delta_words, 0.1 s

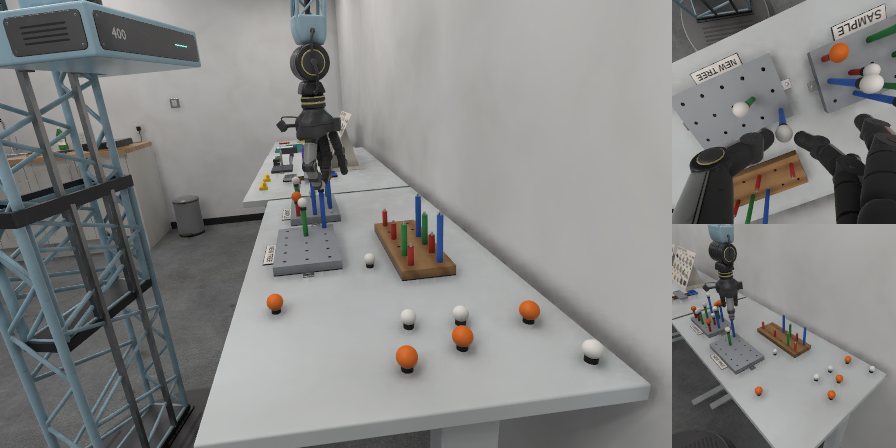R -56 206 984, 0 100 6, 34 -5 94, 26, tips 0 -25 174, 30 99 174, 0 24 177, -30 99 174. Camera 364, -3 32 95, 100 8 0

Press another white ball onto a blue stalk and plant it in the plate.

R up 18 near 3 open 11t500494501i500517491m500504501r500520488
